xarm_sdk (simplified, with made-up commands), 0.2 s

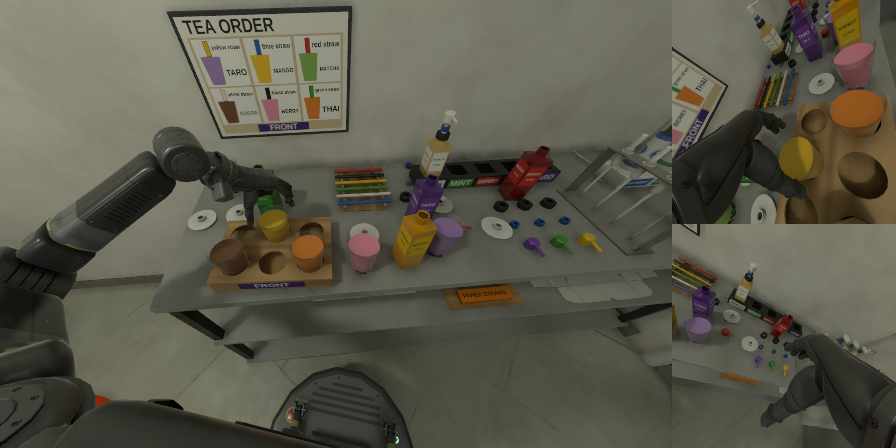R 381 -430 366, 0 0 -100, 100 0 0, 96, tips 15 -12 123, 21 106 124, 4 106 125, -13 107 122, -28 104 102. L 459 246 133, 1 0 -100, -76 65 -1, 93, tips 15 8 124, 24 -101 125, 6 -100 125, -10 -42 58, -22 -41 53. Base. Head 10 45. Camera 110 14 532, 64 12 -76, 17 -98 -1
right.set_servo_cartesian([381.5, -430.5, 365.9, -179.8, -0.1, 90.1])
right.set_gripper_position(850)
right.move_thumb(15.0, -12.0, 123.1)
right.move_index(21.1, 105.6, 124.2)
right.move_middle(4.0, 106.3, 125.3)
right.move_ring(-12.5, 106.7, 121.6)
right.move_little(-28.1, 104.4, 102.2)
left.set_servo_cartesian([458.9, 245.7, 133.3, -179.6, 0.2, -130.5])
left.set_gripper_position(827)
left.move_thumb(14.6, 7.7, 124.1)
left.move_index(23.9, -101.2, 125.2)
left.move_middle(6.2, -100.2, 125.2)
left.move_ring(-9.8, -41.8, 58.3)
left.move_little(-21.9, -40.6, 52.7)
base.move(0.0, 0.0, 0.0)
head.move(10.1, 45.1)

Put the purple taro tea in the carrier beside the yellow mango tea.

right.set_servo_cartesian([381.5, -430.6, 366.0, -179.8, -0.1, 90.1])
left.set_servo_cartesian([466.9, 216.5, 165.9, -179.6, 0.2, -134.5])
left.set_gripper_position(846)
left.move_thumb(14.8, 8.3, 124.0)
left.move_index(23.7, -101.7, 125.2)
left.move_middle(6.2, -101.6, 125.1)
left.move_ring(-9.8, -40.8, 64.2)
left.move_little(-20.9, -39.6, 58.7)
base.move(0.0, -0.1, 0.0)
head.move(10.0, 45.1)
